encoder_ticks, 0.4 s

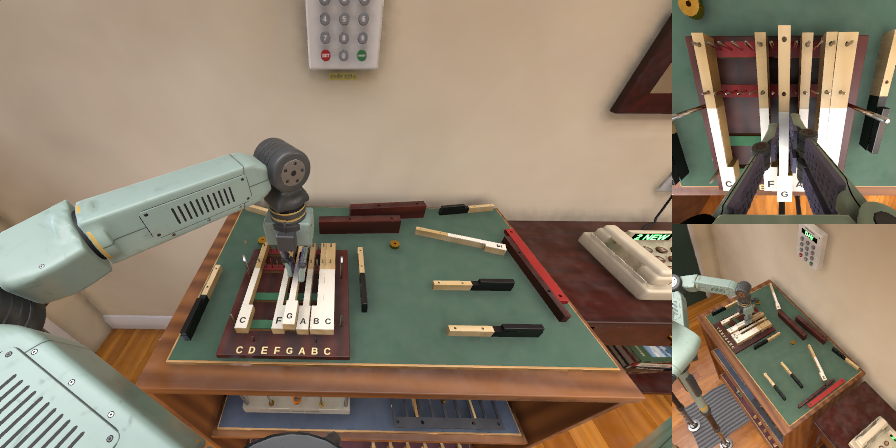R joints -48 107 78 120 70 92 -49, 609 -104 86, 0 1 -100, -42 -91 0, 12. Torso joints 619. Base. Camera 234 -34 518, 71 -31 -64, -40 -92 0
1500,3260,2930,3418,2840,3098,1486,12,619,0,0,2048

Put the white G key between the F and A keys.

1500,3254,2941,3424,2850,3090,1484,0,619,0,0,2048
